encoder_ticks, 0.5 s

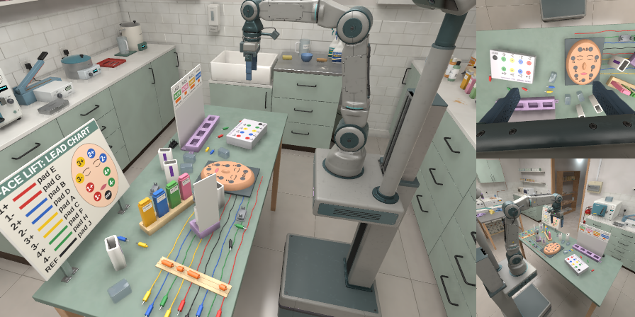R joints 13 5 -1 87 0 88 -14, 469 -100 452, 0 0 -100, 0 100 0, 110. Torso joints 564. Base. Camera 272 1014 831, 18 -79 -58, -98 -22 -1
2196,2103,2038,3040,2049,3050,1890,110,564,0,0,2048

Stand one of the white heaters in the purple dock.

2196,2103,2038,3040,2049,3050,1890,110,564,63,0,2037
